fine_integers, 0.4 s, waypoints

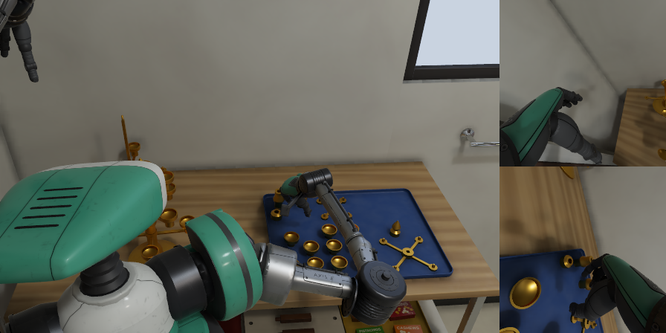R 325 -602 70, 5 -38 -92, 99 14 0, 36, tips 15 11 124, 15 82 126, 7 43 74, -10 40 66, -22 39 59. L 478 -4 586, 11 3 -99, -95 -28 -12, 96, tips 15 12 123, 21 -106 124, 4 -106 125, -13 -107 122, -28 -104 102. Base. Camera -484 89 967, 68 -44 -58, -54 -84 1
32454,-60213,7035,18530,21254,-3696,3623,1486,1133,12449,1515,8192,12553,662,4319,7370,-978,4007,6599,-2159,3950,5930,47778,-372,58648,-24411,18212,-1054,9600,1510,1199,12309,2108,-10568,12423,398,-10623,12529,-1253,-10688,12155,-2812,-10443,10219,0,0,0

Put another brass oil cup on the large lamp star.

31120,-58991,7640,15173,26097,-1126,3705,1485,1105,12450,1517,8209,12554,662,4319,7379,-979,4017,6580,-2141,3951,5935,47808,-389,58641,-24412,18213,-1054,9600,1510,1199,12309,2108,-10568,12422,398,-10623,12529,-1253,-10688,12155,-2812,-10443,10219,-4,23,2
